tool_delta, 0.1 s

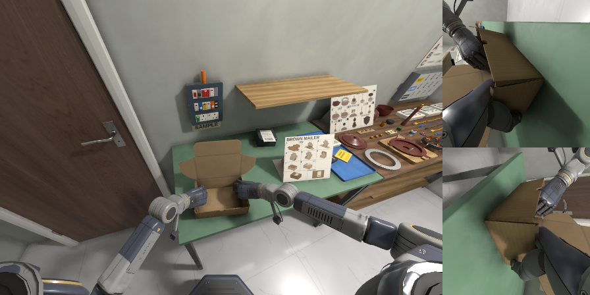R 103 634 388, -7 71 70, -99 2 -11, 8, tips 13 39 122, 20 62 123, 4 61 123, -12 62 121, -27 64 109. L -115 645 357, -19 73 66, -98 -11 -16, 5, tips 12 -37 123, 21 -58 123, 4 -57 125, -13 -56 121, -28 -59 109. Base. Head 0 43. Camera 669, 0 68 73, 100 0 0

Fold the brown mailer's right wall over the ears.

R508503508504501494492t507513495i500496499m500493498r500500500l500501500 L505500508501498501495t505484494i500502499m500504498r500502500l500500500 B500500500
